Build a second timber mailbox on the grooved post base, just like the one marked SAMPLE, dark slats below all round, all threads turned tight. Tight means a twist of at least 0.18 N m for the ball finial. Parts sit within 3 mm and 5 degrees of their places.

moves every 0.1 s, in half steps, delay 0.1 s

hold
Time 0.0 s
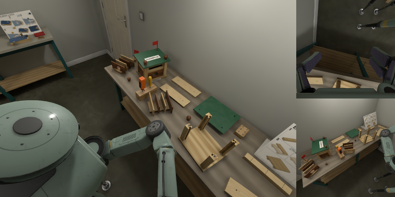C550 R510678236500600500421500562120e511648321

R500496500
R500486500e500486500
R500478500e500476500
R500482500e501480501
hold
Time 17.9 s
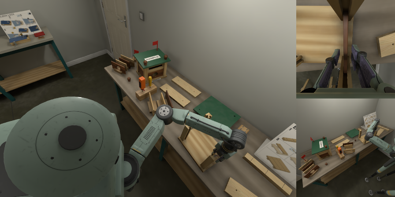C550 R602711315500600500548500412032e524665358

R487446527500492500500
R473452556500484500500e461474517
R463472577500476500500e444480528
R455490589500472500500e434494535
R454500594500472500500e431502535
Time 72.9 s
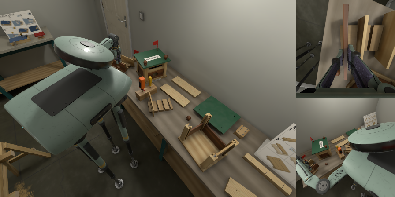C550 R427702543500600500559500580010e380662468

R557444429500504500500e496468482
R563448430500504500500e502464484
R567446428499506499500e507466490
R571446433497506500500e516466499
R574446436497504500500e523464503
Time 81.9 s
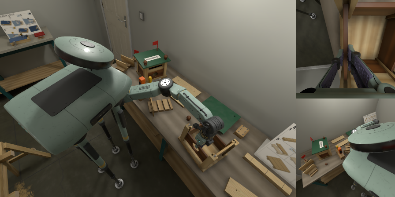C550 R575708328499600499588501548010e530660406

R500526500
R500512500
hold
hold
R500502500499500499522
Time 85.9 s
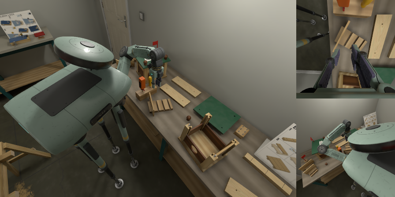C550 R514674428500600499578501563032e459649490

hold
R476498539501496501500e449498507
R454498579501494501500e396504513
R442498593500494500500e375506508
R442498593500494500500e373504497
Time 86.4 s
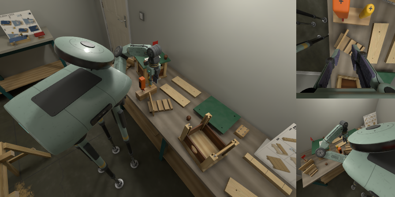C550 R506673441500600499576501566032e441650492

R442500590e375496481
R442500593501496501500e380496473
R444498592501494501500e398496467
R444500592501494501500e403496462
R442502590501494501500e416498461
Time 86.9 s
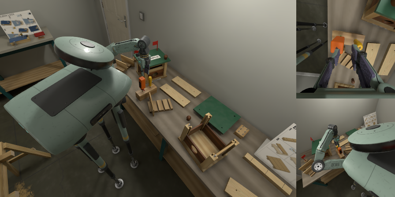C550 R490673466500600499572501569032e410650484

R444502592e425494458
R447510589501496499500e433492456
R447520589503494500500e442500462
R444530589501494501500e454514475
R448534585501496501500e462506475
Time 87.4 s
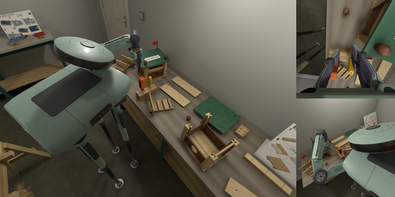C550 R474677491500600499569501572032e393651475

R450536586503496500500e468508478
R448536585503494500500e475524491
R450538586e480514491
R448538588501496501500e485500487
R447536586503494500500e490508495
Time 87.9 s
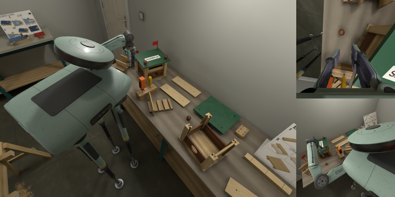C550 R460687515500600499566501575032e386654471

R450536586503494500500e494522505
R450538586503496500500e501524513
R449538589503496500500e505522514
R450536586503496500500e509522519
R451536585501496501500e515522522
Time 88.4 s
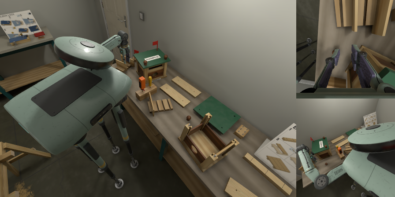C550 R445697538500600499562500578032e386660474

R452538586501494501500e521522525
R452536584503494500500e522522526
R466532563e518520522
R479526542e512512513
R492514521e507506507
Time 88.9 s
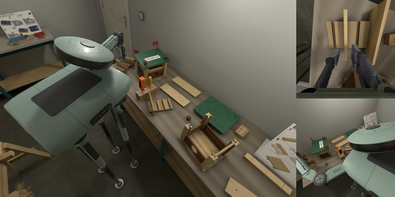C550 R433706557500600499560500580032e391665479

hold
hold
hold
R501500501500498500500
hold
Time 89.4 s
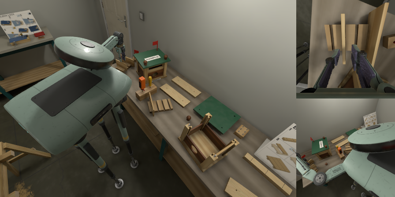C550 R433707558500600500559500581032e392665480

R499510499
R492528494
R490540495
R494542497500498500500
R499532499
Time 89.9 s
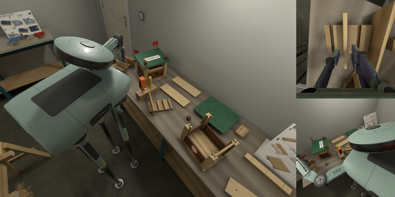C550 R432714557500600500559500581032e389670479

R500514500
hold
R500498500500500500477
R500500500
hold
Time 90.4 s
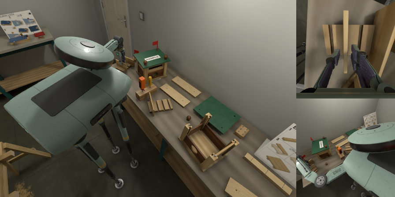C550 R432716557500600500558500581025e389671479

hold
hold
hold
R500500500500500500497
hold
hold
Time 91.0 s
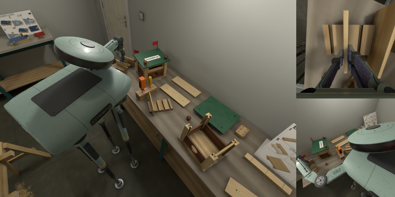C550 R432716557500600500558500581010e389671479

hold
R500496500
R500474500e504480499
R504446496e509466497
R518428475500498500500e503462492
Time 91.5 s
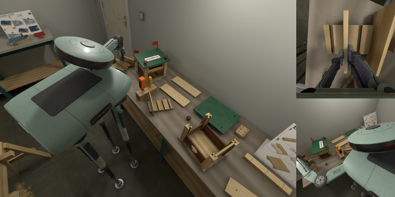C550 R432710556500600500558500581010e390667479

R532424453500494500500e496460484
R543426438500490500500e493460481
R547432428500488500500e491464479
R549436424500488500500e492460477
R547438425500488500500e498460480
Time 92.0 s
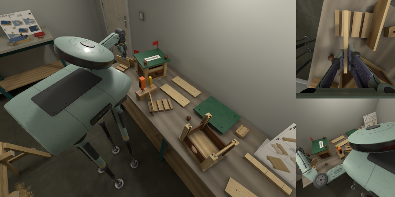C550 R444691540500600501551499586010e388656473

R547438425497488500500e503458480
R552438426497490500500e509458483
R556436425499490499500e513470493
R554438427499488499500e517484506
R556438428499488499500e524480508
